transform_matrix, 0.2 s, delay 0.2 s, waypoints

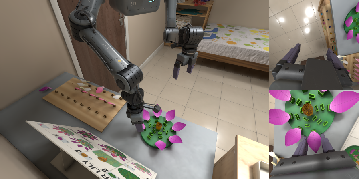R 587 -329 861, 8 13 -99, 83 -55 -1, 45. L 500 -4 990, 0 0 -100, 0 -100 0, 94. Base. Camera 890 -528 1421, -65 36 -67, 50 86 -2
right matrix: 0.549 0.832 0.078 0.587 0.822 -0.554 0.132 -0.329 0.153 -0.009 -0.988 0.861; gripper: 0.045
left matrix: 1.000 0.000 0.001 0.500 0.000 -1.000 0.000 -0.004 0.001 0.000 -1.000 0.990; gripper: 0.094
base: 0.000 0.000 0.000

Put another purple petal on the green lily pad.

right matrix: 0.545 0.834 0.081 0.588 0.826 -0.551 0.119 -0.329 0.144 0.002 -0.990 0.860; gripper: 0.044
left matrix: 1.000 0.000 0.001 0.501 0.000 -1.000 0.000 -0.004 0.001 0.000 -1.000 0.991
